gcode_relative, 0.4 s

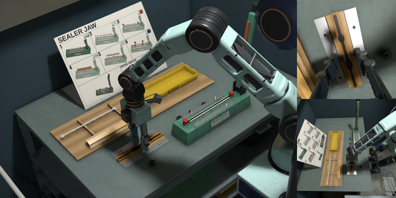R 494 226 25, 0 0 -100, -100 -1 0, 43. Base. Camera -523 875 1151, 65 -45 -61, -61 -79 -8

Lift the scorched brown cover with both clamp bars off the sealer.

G91 G1 X0.0 Y0.1 Z2.9 A0.0 B0.0 C0.0 S12.1
